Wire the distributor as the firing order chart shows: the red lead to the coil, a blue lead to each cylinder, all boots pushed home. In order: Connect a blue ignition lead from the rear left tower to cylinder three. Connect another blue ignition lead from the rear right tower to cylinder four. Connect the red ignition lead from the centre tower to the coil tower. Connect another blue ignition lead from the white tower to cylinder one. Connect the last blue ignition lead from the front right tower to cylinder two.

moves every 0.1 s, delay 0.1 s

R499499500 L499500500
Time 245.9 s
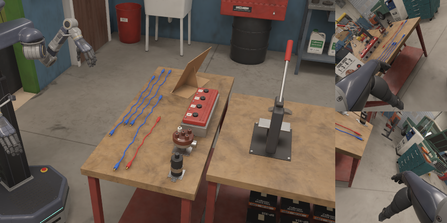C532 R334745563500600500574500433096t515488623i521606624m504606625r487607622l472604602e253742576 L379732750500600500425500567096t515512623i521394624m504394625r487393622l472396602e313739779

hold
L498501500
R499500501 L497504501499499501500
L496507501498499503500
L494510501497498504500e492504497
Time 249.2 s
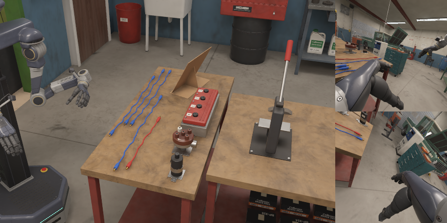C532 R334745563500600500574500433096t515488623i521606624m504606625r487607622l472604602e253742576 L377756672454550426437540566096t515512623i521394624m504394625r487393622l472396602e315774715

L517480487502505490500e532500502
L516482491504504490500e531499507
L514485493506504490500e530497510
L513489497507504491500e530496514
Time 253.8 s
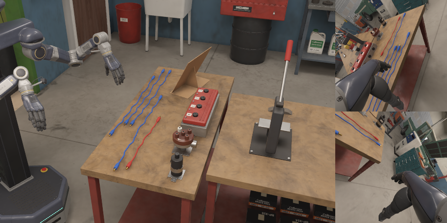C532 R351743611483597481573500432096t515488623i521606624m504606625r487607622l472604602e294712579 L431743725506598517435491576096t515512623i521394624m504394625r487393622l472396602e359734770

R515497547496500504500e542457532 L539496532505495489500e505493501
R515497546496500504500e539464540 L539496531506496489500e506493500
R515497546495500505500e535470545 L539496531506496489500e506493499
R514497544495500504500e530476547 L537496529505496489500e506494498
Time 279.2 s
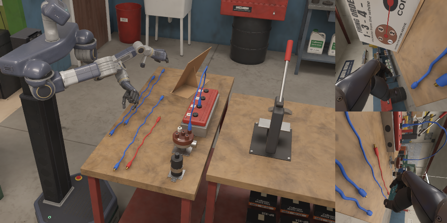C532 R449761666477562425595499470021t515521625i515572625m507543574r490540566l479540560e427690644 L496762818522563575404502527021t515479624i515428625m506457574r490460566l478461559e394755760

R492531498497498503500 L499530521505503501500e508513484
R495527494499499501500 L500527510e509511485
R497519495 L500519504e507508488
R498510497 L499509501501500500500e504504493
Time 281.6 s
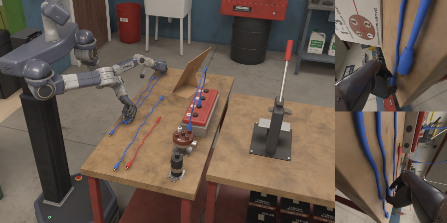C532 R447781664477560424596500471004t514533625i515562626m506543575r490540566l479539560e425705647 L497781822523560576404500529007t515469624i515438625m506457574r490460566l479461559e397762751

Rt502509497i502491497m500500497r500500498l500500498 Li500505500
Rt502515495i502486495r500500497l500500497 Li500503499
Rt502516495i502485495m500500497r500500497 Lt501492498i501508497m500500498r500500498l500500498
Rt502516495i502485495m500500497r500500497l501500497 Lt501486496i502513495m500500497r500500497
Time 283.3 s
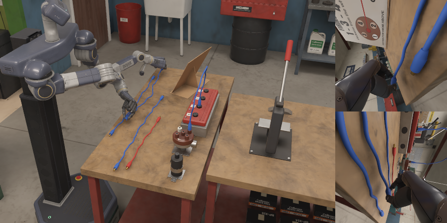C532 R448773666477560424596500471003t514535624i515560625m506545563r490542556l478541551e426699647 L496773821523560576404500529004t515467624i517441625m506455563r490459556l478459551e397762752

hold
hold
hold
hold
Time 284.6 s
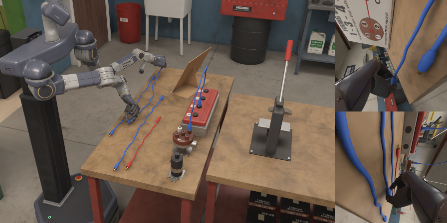C532 R451781664476560424595500470003t515535624i515560625m506545563r490542556l478541551e425705647 L496771820523560576404500529005t516467624i517441625m506454563r490457556l478458550e398762752

hold
hold
hold
R499500499t501508498i501492498
R499501499t500499500i500499500
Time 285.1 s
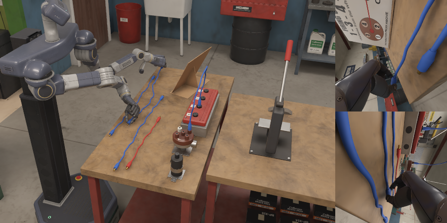C532 R451781664476560424595500470003t514534624i515561626m506545563r490542556l478541551e425705647 L496771820523560576404500529005t516467624i517441625m506454563r490457556l478458550e398762752

Rt500498500i500501500
R498502499t501498500i500503500
Rt501497500i500504500
Rt501493500i500507500m500500502r500499502l500499502
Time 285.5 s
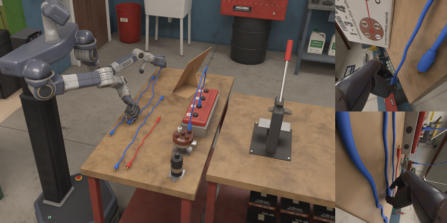C532 R451781664476560424595500470007t514532625i515563626m506545563r490542556l478541551e425706647 L496771820523560576404500529005t516467624i517441625m506454563r490457556l478458550e398762752

R499499500m500501504
Ri499505500m500499504r500499506l500499505 Lt503485495i501514495
Ri500501500m500498507r500499504l501499503
Ri500499500m500499506
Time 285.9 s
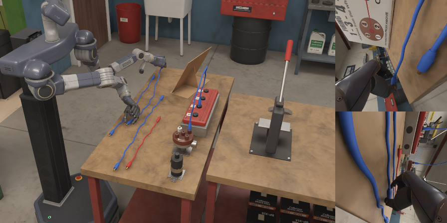C532 R451781664476560424595500470017t515525624i515570626m506544568r490540562l478539556e425706648 L496771820523560576404500529005t517467624i516441625m506454563r490457556l478458550e398762752

Rm500501504r500500502l501500502
Rm500500502r500500502
R499500499m500500502r500500502l500500502
Rr500500502l500500502e498498504
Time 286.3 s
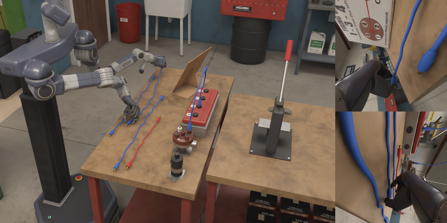C532 R451782664476560424595500470016t515525624i515569626m506544573r490540564l479539558e425706648 L496771820523560576404500529005t518467624i516441625m506454563r490457556l478458550e398762752

R499501499r500500502
Rm500500501
Rr500500501 Lt500486495
Ri500499499
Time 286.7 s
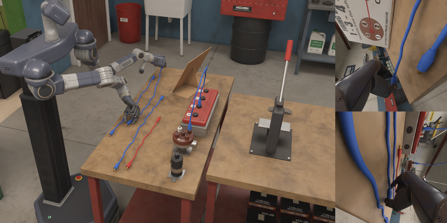C532 R451782664476560424595500470016t514525624i515569626m506544574r490540566l478539559e425705648 L496771820523560576404500529005t517467624i516441625m506454563r490457556l478458550e397762752

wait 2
R498500499i500499500
R498499499t501505500i500497500
R498498499
Rt501505500i500496500
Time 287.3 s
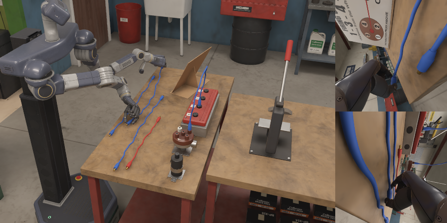C532 R451782664476560424596500470013t514527624i515567625m506544574r490540566l478539559e425705648 L496771820523560576404500529005t517467624i516441625m506454563r490457556l478458550e397762752

R499498499t500504500i500496500
Rt500504500i500496500
Rt500504500i500496500
Rt500505500i500496500
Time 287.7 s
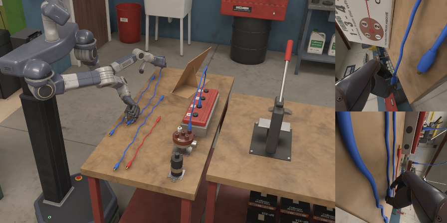C532 R451781664476560424595500470006t515533625i515563625m506544574r490540566l478539559e425705648 L496771820523560576404500529005t517467624i516441625m506454563r490457556l478458550e397762752

Rt500504499i500497499
Rt501509497i501491497m500500497r500501498l500500498
Rt502514495i503486495r500500497l501500497 Lt499486496
Rt502515495m500500497r500500497
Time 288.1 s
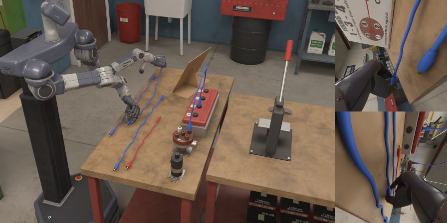C532 R451781664476560424595500470004t515534624i515562625m506544573r490541565l478539558e425705648 L496771820523560576404500529005t517467624i516441625m506454563r490457556l478458550e397762752

Rt501515495i502485495m500500497r500500497l501501497
R499497500m500500497r500500497
R499494500t502515495m500500497r500500497l500500498
R499488501m500500497r500500497l500500498
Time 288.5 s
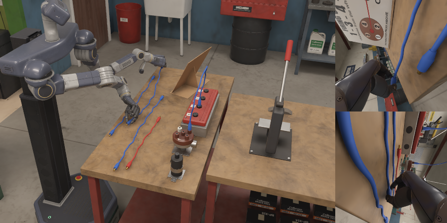C532 R451780664476560424596500470003t515534624i515561625m507544569r490540561l479540555e425704648 L496771820523560576404500529005t515467624i516441625m506454563r490457556l478458550e397762752

R499481502
R500479502m500500497r500501497l500501498
R499483501
R499488501m500500497
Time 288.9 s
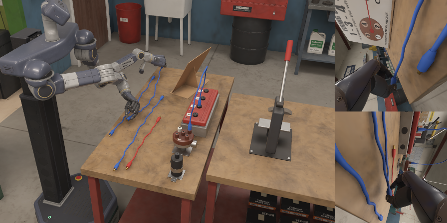C532 R452772666476560424596500470003t515534624i515561625m507544565r490541557l478541552e426700647 L496771820523560576404500529005t515467624i516441625m506454563r490457556l478458550e397762752

Rm500501498r500501499l500501499
hold
hold
Rr499502499 Lt502485495
R499498499501500499500 L499497498
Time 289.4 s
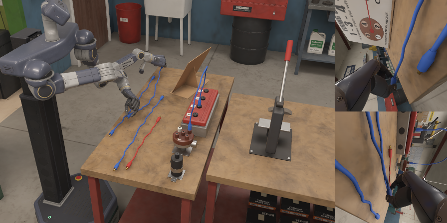C532 R452771666476560424595500470004t515534624i515561625m507545563r490542556l478542551e426699647 L496771820523560576404500529005t515467624i516441625m506454563r490457556l478458550e397762752

R501493497502501498500 L499491494497499499500
R503486495504502496500 L500483489494497498500
R504477492507504494500e506478487 L501471481490494497500
R506469490509506492500 L501462474486492496500
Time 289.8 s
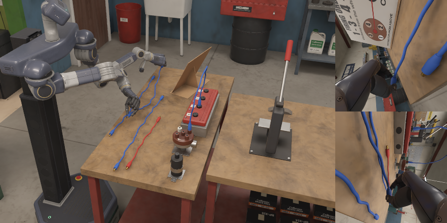C532 R453767665477564427595497468004t515534624i515561625m507545563r490543556l478542551e428693642 L496767817522565573403503526004t515467624i516441625m506454563r490457556l478458550e399761752

R508465489509507490500 L501459471484492495500
R508464489509507490500 L501459471483492495500
R508465489510506491500 L501464469483491496500
R509469487510506491500e501475476 L501470465484491496500e515490507
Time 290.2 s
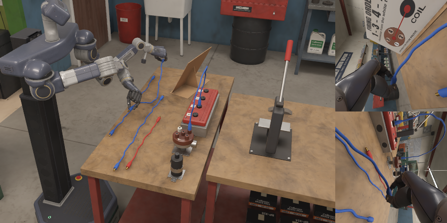C532 R457751660482579441590489457004t515534624i515561625m507545563r490543556l478542551e430682631 L497748802518581556402516509004t515467624i516441625m506454563r490457556l478458550e406757756

R513475484509507490500e500478476 L501477460484491496500e514494503
R516481481509507490500e500483475 L501482457483491496500e515497498
R518485479510506491500 L501485456483492495500e515499495
R519486478510506491500 L501485456484492495500e515498494
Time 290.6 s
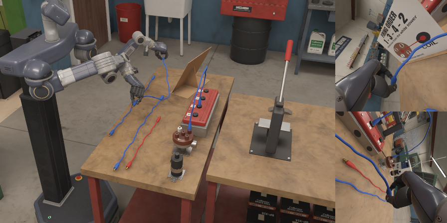C532 R464743654488587453583483448004t515534624i515561625m507545563r490543556l478542551e430673620 L498741785518590539403522493004t515467624i516441625m506454563r490457556l478458550e412756755

R519487477510507490500 L500485456484491496500e517498494
R519487478510507490500 L500485456483491496500e518497494
R519487478509506490500 L500485456483492496500
R519487478509506490500e499502470 L500485456484492495500
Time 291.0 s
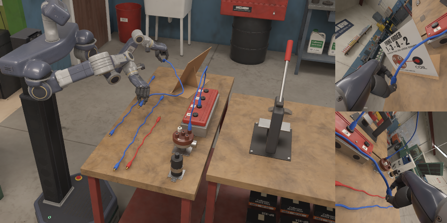C532 R474737644499595469574480436004t515534624i515561625m507545563r490543556l478542551e428669607 L498734763521597515407524473004t516467624i516440625m506454563r490457556l478458550e420755752

R518487478510506490500e499505469 L500486456484491495500
R518488477510506490500e496500473 L500486455484491496500
R519487477510506490500e494496477 L502487455484492496500
R519488478510507490500e493496478 L505490455485493496500
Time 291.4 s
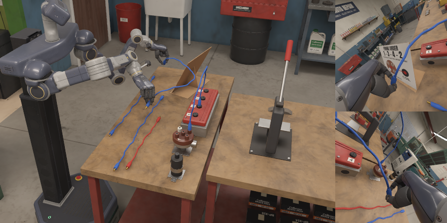C532 R482733636509598481566480427004t515534624i515561625m507545563r490543556l478542551e427669595 L499729745526597498412522457004t516467624i516440625m506454563r490457556l478458550e428753747

R518488478510507490500 L510496453488494497500
R519489478510506490500 L515502451490495497500
R520494475510506490500e496511475 L518504450491496497500
R520500473509506490500e497517474 L519504450492496498500
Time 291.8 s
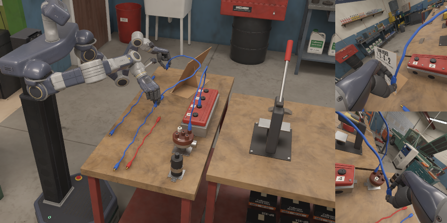C532 R493728625524597496554483417003t515534624i515561625m507545563r490543556l478542551e424670585 L506729721532593482418517445004t516467624i516440625m506454563r490457556l478458550e435753738

R521504472509506490500e496515477 L519504450492496498500
R522505471510506490500e495512480 L518505450492496497500
R521505471510507490500e494512480 L518505451492496497500
R521506471510507490500e494513482 L518504451491496497500
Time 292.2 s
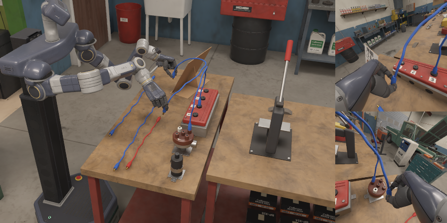C532 R502730614537593505544488411003t515534624i515561625m507545563r490543556l478542551e421676575 L513731701535590474422513439004t516467624i516440625m506454563r490457556l478458550e441752727

R521506471510506490500e495514484 L519504450491496497500
R521506471509506490500e495515485 L519504450492496497500
R521507474509506490500e497514489 L518504450492496497500
R520510478508505491500 L518505451492495497500
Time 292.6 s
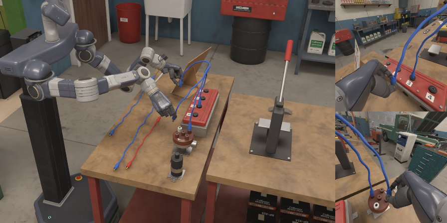C532 R513733602551585514534495406003t515534624i515561625m507545563r490543556l478542551e419681569 L522733679540585465426507433004t516467624i516440625m506454563r490457556l478458550e446750716

R517514486505503494500 L518505452492495497500
R514518494 L518506453492496497500
R513520499500501499500 L517510461493497498500e506491480
R512520501 L516516472495498499500e504494487
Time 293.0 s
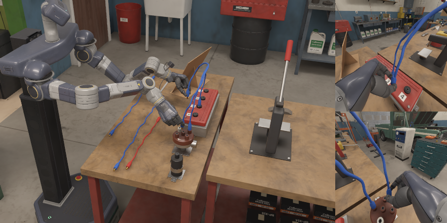C532 R521740597557580518530499405003t515534624i515561625m507545563r490543556l478542551e421688569 L531736657546579458431502428004t516467624i516440625m506454563r490457556l478458550e449746705

R508516501 L515522483e500499492
R505510501 L513524490499500499500e498501495
R502504500 L509520495
L506513497
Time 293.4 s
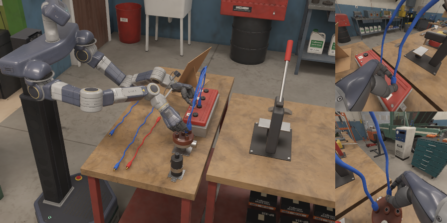C532 R525746597557580517530499404003t515534624i515561625m507545563r490543556l478542551e423692572 L538746650547577456432500427004t516467624i516440625m506454563r490457556l478458550e448746702

L502506499
hold
hold
L499499500
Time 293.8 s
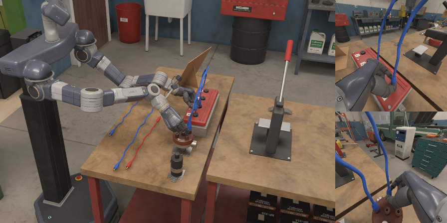C532 R525746597557580517530499404003t515534624i515561625m507545563r490543556l478542551e423692572 L539748649547577456432500427004t516467624i516440625m506454563r490457556l478458550e448746702

hold
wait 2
R498499501
hold
hold
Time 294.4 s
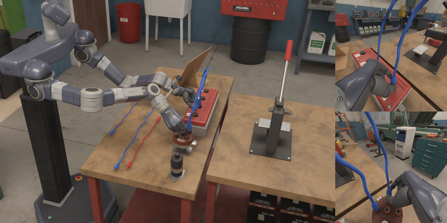C532 R525746597557580517530499404003t515534624i515561625m507545563r490543556l478542551e423692572 L539748649547577456432500427004t516467624i516440625m506454563r490457556l478458550e448746702

hold
R499498500 L499500501
R500497500 L499501502
R500497500 L499501503
R500497501 L500501502
hold
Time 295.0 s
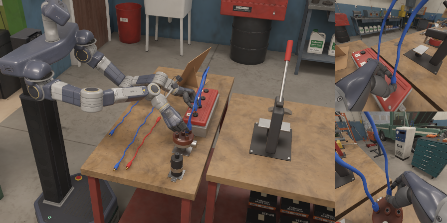C532 R525745597557580517530499404003t515534624i515561625m507545563r490543556l478542551e423692572 L539749650547577456432500427004t516467624i516440625m506454563r490457556l478458550e448747703

hold
hold
R498500499 L498500500
R498501499 L498501501
R498502499 L498502501
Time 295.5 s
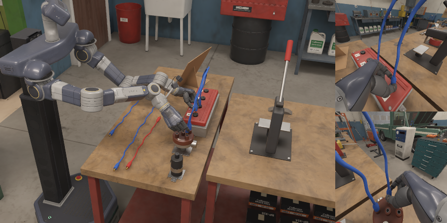C532 R525745597557580517530499404003t515534624i515561625m507545563r490543556l478542551e423692572 L539750650547577456432500427004t516467624i516440625m506454563r490457556l478458550e447747703

R498503500 L498502500
R499503501 L499502500
R499503501 L499503500
R499503500 L499503501
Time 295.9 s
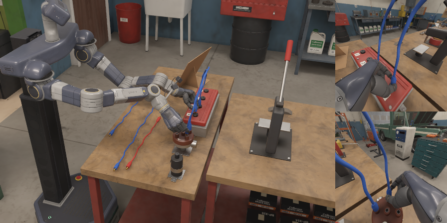C532 R525747597558580517530499404003t515535624i515561625m507545563r490543556l478542551e423693572 L539751650547577456432500427004t516467624i516440625m506454563r490457556l478458550e447747703

R498504500 L499503501
L499502500
L499502500
hold
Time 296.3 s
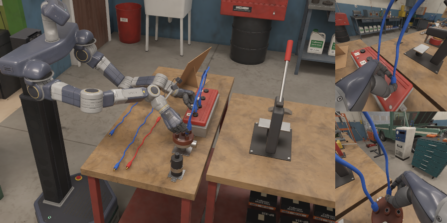C532 R525747597558580517530499404003t516535624i515561625m507545563r490543556l478542551e423693572 L539751650547577456432500427004t516467624i516440625m506454563r490457556l478458550e447748703

hold
hold
R499499501
R499495501
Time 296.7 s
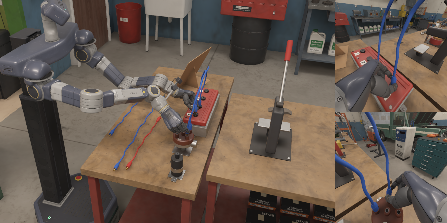C532 R525747597558580517530499404003t516535624i515561625m507545563r490543556l478542551e423693572 L539752650547577456432500427004t516467624i516440625m506454563r490457556l478458550e447748703

R499494501
R499494501
hold
hold
